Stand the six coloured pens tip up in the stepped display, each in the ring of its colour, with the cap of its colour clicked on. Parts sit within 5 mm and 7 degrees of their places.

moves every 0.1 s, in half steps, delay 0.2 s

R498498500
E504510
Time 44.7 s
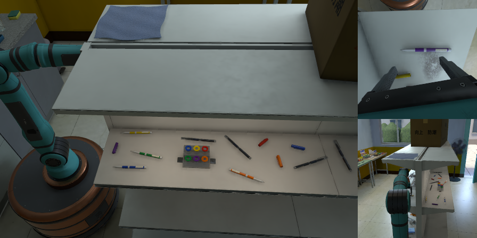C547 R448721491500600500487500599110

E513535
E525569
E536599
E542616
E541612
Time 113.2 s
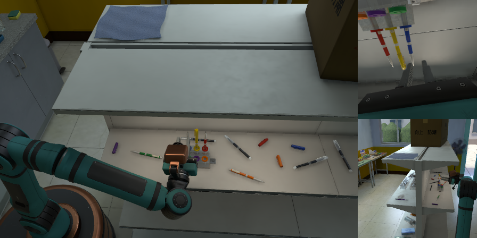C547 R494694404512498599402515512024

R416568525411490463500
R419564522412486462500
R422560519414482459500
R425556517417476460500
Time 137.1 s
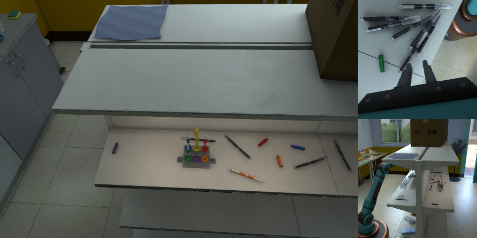C547 R637718497474597498446487583028

R529480431488512486500
R513484461
hold
hold
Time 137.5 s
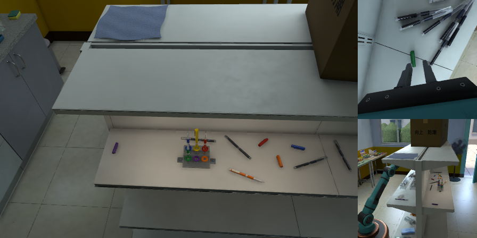C547 R645717481481598492453498588028

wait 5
R496496503
hold
hold
R499498502498508499500
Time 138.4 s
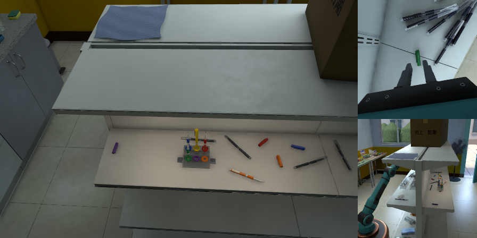C547 R646716480482598491454500589028

R501502503497518496500
R503506506495536493500
R505512509490554488500
R508514512487574486500
R510518514487586483500
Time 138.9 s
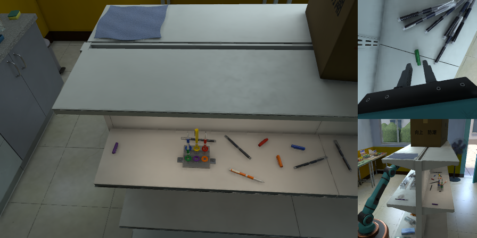C547 R646717480483598491464502593028

R511518515488594481500
R510514515490596479500
R508510514491598476500
R506506513494598477500
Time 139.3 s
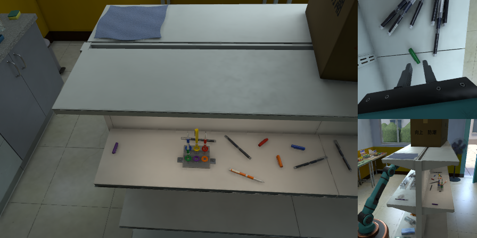C547 R648720482488599491510510599028

R506504513497598476500
R505502511499596474500
R505498511500596474500
R504498510503596476500
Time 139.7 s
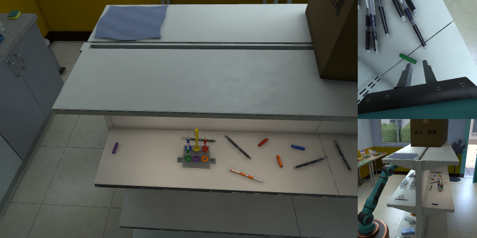C547 R650722484496600492560509579028

R503496508507598477500
R503494507508598477500
R500494504512598477500
R497494501516596478500
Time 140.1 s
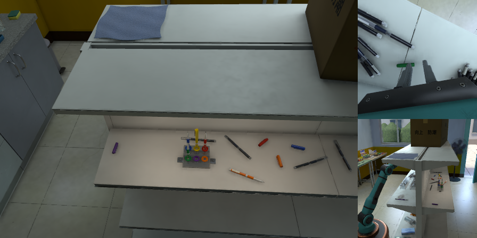C547 R651722485505600494592497538028

R492494498520596481500
R488496493521596483500
R483496491523596488500
R479496488526596490500
